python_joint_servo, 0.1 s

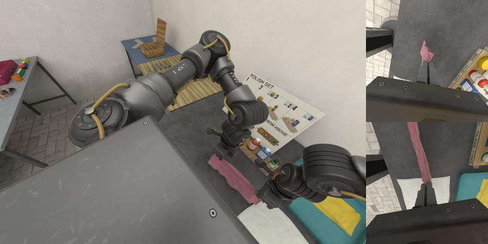R joints 97 6 -113 121 -67 -5 111, 383 -63 162, 1 1 -100, 100 2 1, 3. L joints 96 18 -113 128 -69 -8 108, 381 134 162, -1 -1 -100, 100 2 -1, 2. Torso joints 839. Base. Camera 96 58 709, 39 49 -78, 79 -62 0
right.servo_j([1.698, 0.098, -1.972, 2.104, -1.166, -0.093, 1.944])
right.gripper.move(0.003)
left.servo_j([1.683, 0.307, -1.979, 2.228, -1.196, -0.135, 1.887])
left.gripper.move(0.002)
torso.move(0.839)
base.move(0.000, 0.000, 0.000)

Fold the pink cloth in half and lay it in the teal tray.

right.servo_j([1.709, 0.139, -1.980, 2.109, -1.166, -0.077, 1.859])
right.gripper.move(0.001)
left.servo_j([1.682, 0.268, -1.968, 2.226, -1.201, -0.134, 1.975])
left.gripper.move(0.003)
